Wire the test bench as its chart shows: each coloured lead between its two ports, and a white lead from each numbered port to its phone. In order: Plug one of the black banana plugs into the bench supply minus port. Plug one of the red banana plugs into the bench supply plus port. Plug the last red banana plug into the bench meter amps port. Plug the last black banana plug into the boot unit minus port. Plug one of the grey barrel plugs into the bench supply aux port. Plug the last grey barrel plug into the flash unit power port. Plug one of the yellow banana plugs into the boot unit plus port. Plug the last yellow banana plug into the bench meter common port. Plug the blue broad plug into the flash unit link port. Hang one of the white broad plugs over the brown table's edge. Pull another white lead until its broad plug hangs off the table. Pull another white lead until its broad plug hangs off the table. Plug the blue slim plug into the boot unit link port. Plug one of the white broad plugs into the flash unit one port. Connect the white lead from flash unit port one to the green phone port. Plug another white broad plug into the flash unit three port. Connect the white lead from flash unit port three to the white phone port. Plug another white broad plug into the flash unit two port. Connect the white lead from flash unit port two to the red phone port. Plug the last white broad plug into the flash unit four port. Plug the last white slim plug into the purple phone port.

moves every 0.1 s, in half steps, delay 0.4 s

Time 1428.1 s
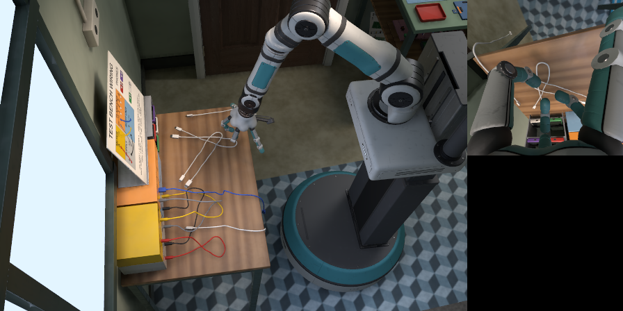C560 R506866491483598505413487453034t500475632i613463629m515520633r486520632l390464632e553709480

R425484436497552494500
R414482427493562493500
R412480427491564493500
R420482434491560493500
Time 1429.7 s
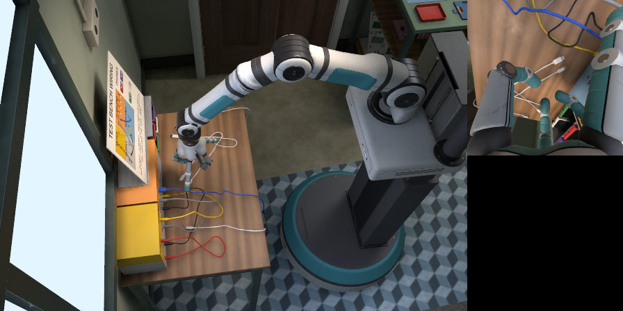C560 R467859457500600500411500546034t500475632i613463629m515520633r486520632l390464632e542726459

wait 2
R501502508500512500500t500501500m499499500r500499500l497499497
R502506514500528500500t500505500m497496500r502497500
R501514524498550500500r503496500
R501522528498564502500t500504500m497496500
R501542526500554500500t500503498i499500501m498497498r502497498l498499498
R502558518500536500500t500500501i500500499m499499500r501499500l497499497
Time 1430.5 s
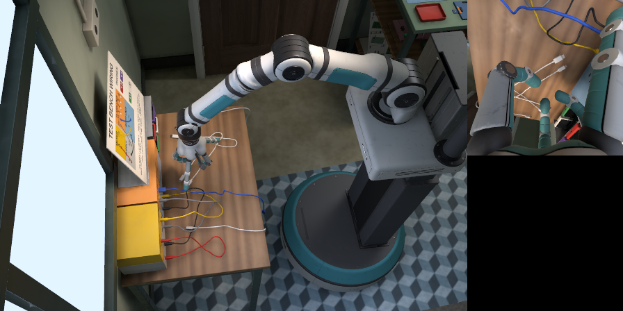C560 R467859458500600501416500555031t500477632i613463629m514519633r486519632l390464632e542727460

R503568508500518500500t500502499i499500500m498498499r501498499l498499498
R502568502t500505497i497501502m497496497r503496497l501500500
R502556500500500502500t500500501i502499498m500500501r500500501l497499497
R502538500i502499498m501501501
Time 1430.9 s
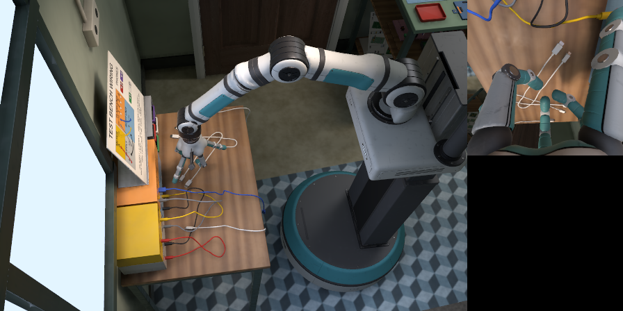C560 R467868463500600500443500582022t500481631i612464630m511515632r489515631l390464632e539734463

R502518500i506498495l496499496
Ri504499496l496499496
hold
Ri504499496l498499498
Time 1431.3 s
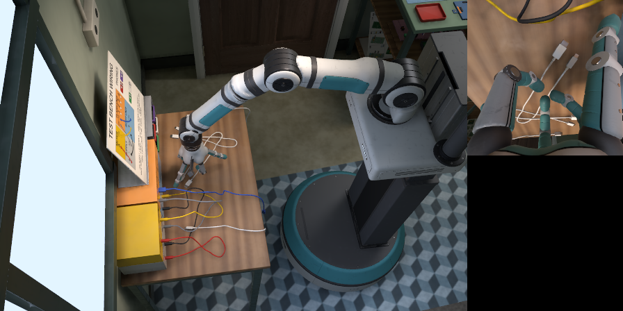C560 R467880464500600500446500584018t500483631i608465634m510514631r490514631l391465633e537743463

Ri502499498
Rl498499498
Ri503499498l496499496
Ri504499496
R502500502i503499497
R502510502
R504522500
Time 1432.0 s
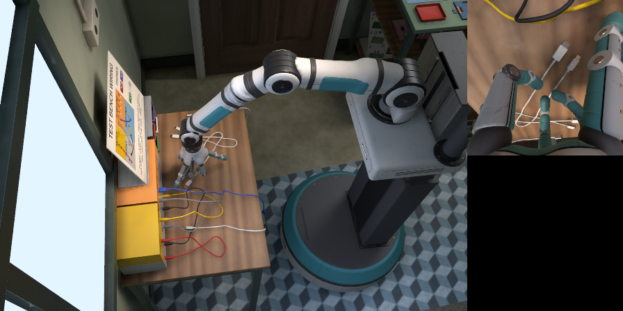C560 R467882463500600500445500584022t500481633i610464632m511515632r489515633l391464632e537745463

R504530500
R502532500
R502526500
R502520500
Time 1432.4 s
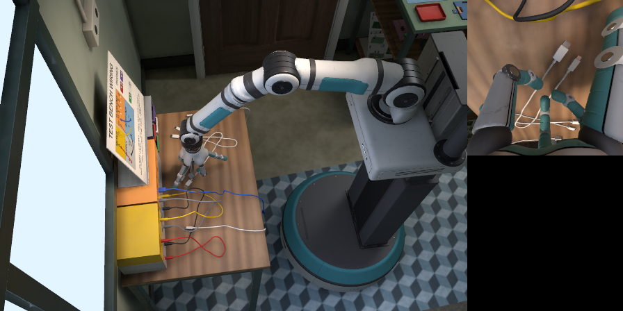C560 R467884464500600500445500584022t500481633i613463629m511515632r489515633l390464632e537747463

R502514500
R502512500
hold
hold
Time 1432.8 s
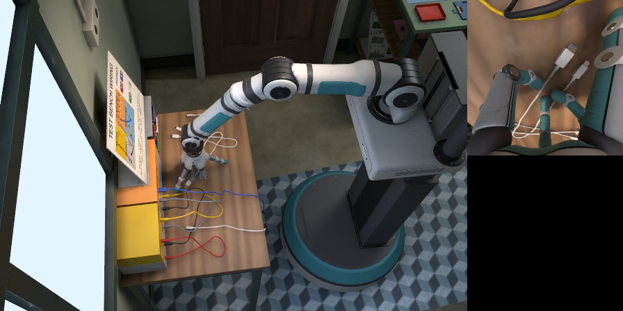C560 R467890463500600500445500584022t500481633i613463629m511515632r489515633l390464632e536753463

hold
Rt500502500m499499500r501499500l497499497
Rt500505500m497496500r503496500
Rt500505500
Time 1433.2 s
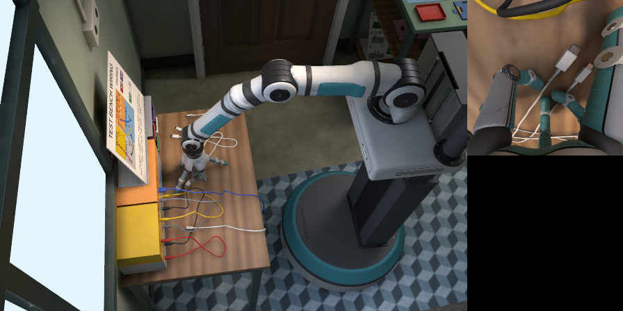C560 R467892463500600500445500584021t500481633i613463629m511515632r489515633l390464632e536754463

Rt500505500m497496500r503496500
Rt500505500m497496500r503496500
Rt500505500m497496500r503496500
Rt500505500m497496500r503496500
Rt500505500m497496500r503496500
Rt500506499m496495500r504495500
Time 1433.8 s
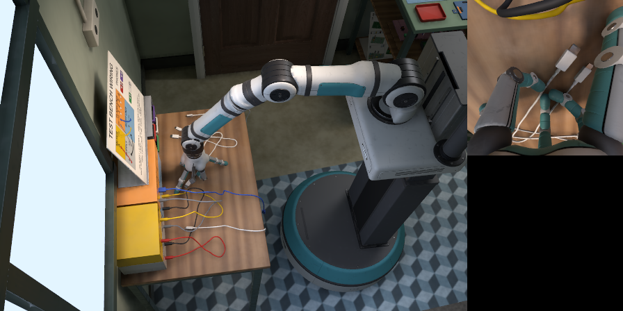C560 R467892463500600500445500584011t500487633i613463629m508511633r492511633l390464632e536754463

Rt500506499m495495501r505494501
Rt500504499m495494500r504496500
Rt500502498m497498498r503498497
Rt500508492i498501502m494493494r507494493l499499499
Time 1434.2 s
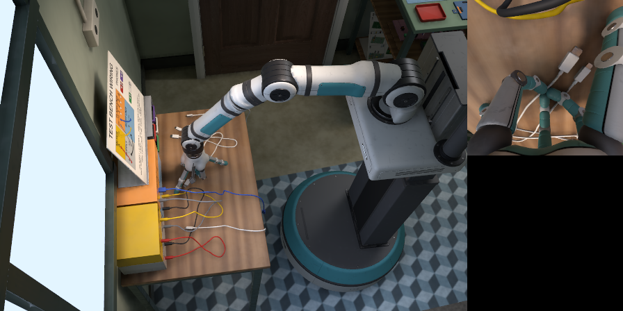C560 R467892463500600500445500584002t500493633i613463629m507507634r493508634l390464632e536754463

Rt500513488i494502505m491490490r510490490l501500501
Rt500517485m489487487r512487487l505501504
Ri494502505l507502506
Ri494502505l507503506
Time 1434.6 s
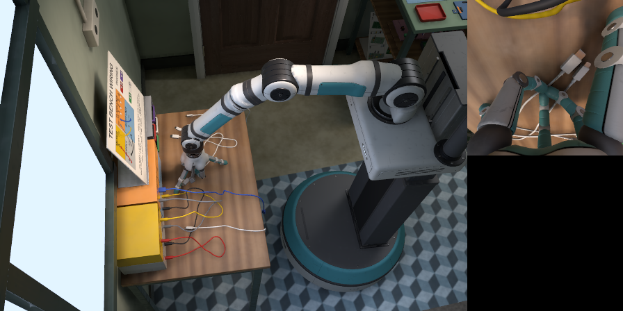C560 R467891464500600500445500584000t500493635i613463629m505505636r493506636l390464632e536754463

Ri494502505l506502505
Ri494502504
R504502500i494502504
R504492500i494502504
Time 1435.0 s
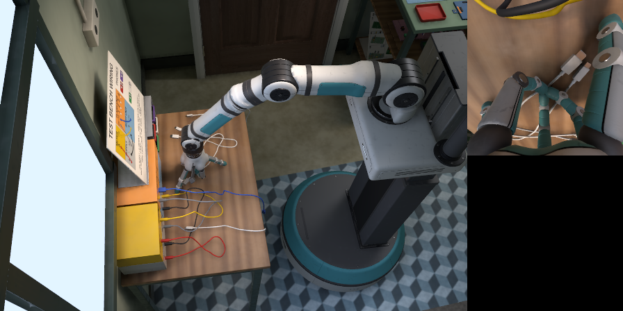C560 R467892463500600500445500584000t500494635i606466635m505505635r494505635l395465636e536754463

R506474503i494502504
R505444505i493502504l503501502
R509418509500500498500i493502504
R511400511i494502503
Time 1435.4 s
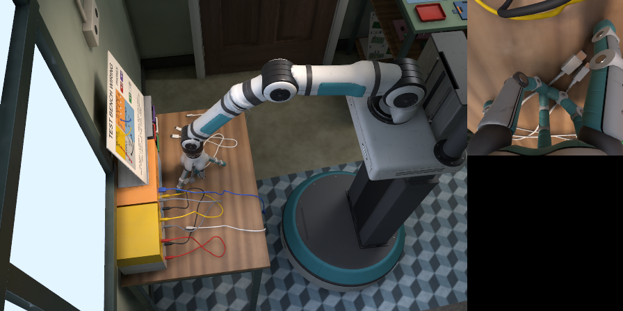C560 R467891463500600500445500584000t500494635i602467638m505505636r494505635l396466637e536754463

R512392514500498498500i495502503l502501501
R516390520500492500500i496501502l503501502
R519392529500486500500l503501502
R520398537500480500500l503501502
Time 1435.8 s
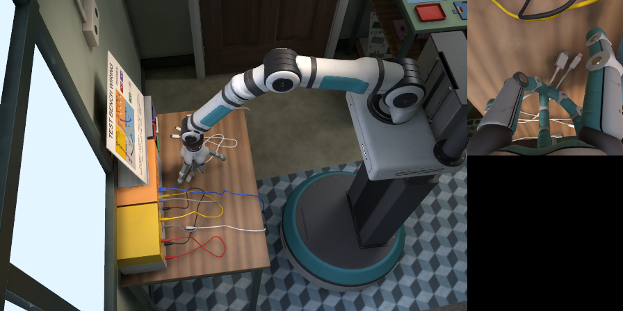C560 R468878465500600500445500584000t500494635i594469643m505505636r494505635l400467640e537743464

R523404543500472500500
R526410550500464502500
R528414554500460502500
R529416558502458502500
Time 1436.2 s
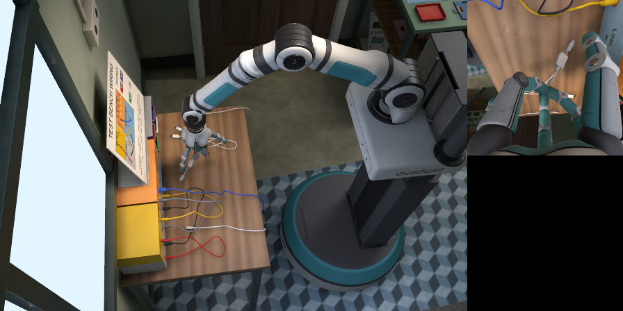C560 R471855469500600500439500579000t500494635i590471645m505505636r494505635l403468642e544723466

R529416558503456504500
R527416556503456504500
R529416556503458504500
R528420554505460505500
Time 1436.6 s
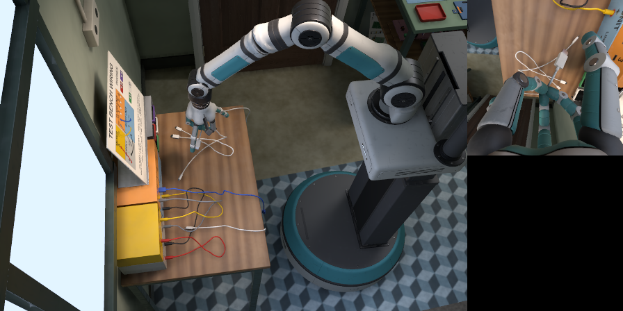C560 R476836480498600499420498559000t500494635i590471645m505505636r494505635l405469643e553707471

R526428550505462505500
R520446537505472505500
R513466524504484502500
R505482511502492500500
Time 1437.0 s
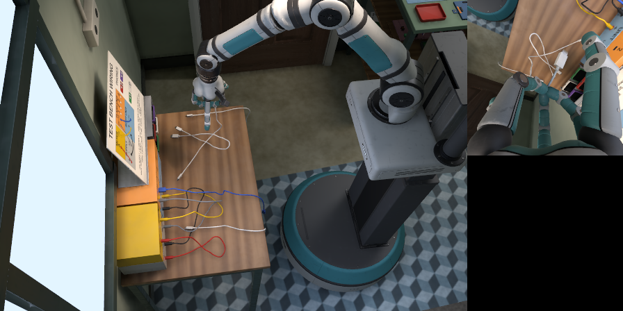C560 R482817493493600501405493530000t500494635i590471645m505505636r494505635l405469643e564695475

hold
R502498500
hold
hold
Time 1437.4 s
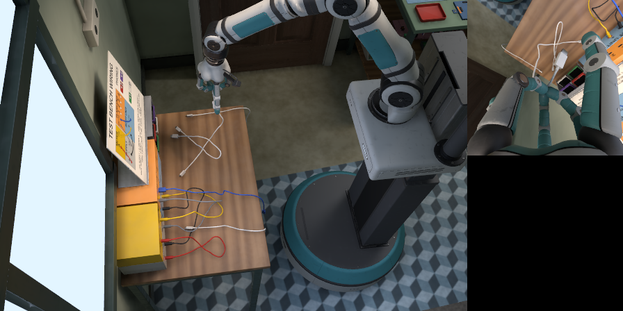C560 R485807500490599502401490512000t500494635i590471645m505505636r494505635l405469643e573688477

hold
hold
hold
hold
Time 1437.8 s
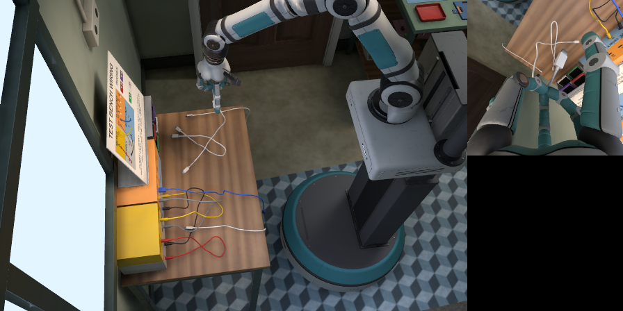C560 R485807500490599502401490512000t500494635i590471645m505505636r494505635l405469643e573688477

hold
hold
hold
hold
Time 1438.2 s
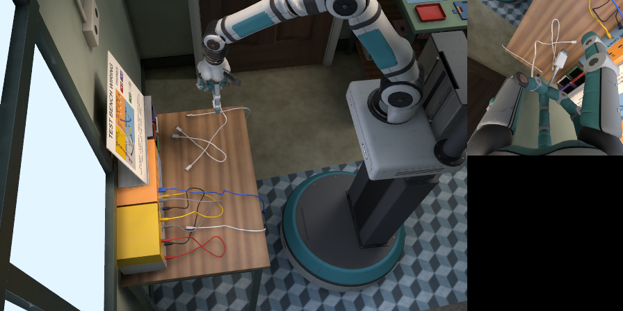C560 R485807500490599502401490512000t500494635i590471645m505505636r494505635l405469643e573688477

hold
hold
hold
hold
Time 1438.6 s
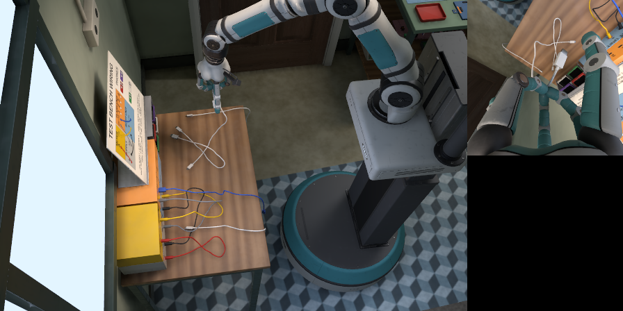C560 R485807500490599502401490512000t500494635i590471645m505505636r494505635l405469643e573688477

R502484500502492502500
R501466504501484504500
R501442508503472504500
R501424510507462505500
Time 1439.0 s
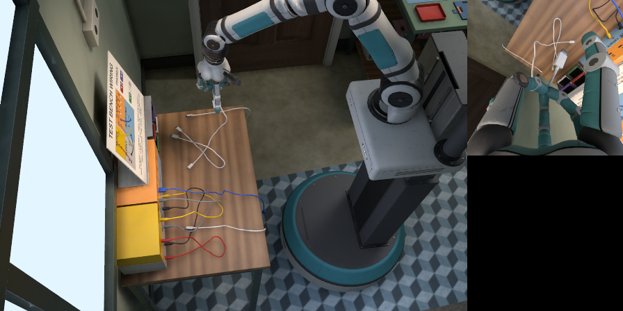C560 R485807500490599502401490512000t500494635i590471645m505505636r494505635l405469643e573688477

R497412510509456507500
R497412508509456507500
R494418503509456507500
R492424499511458507500
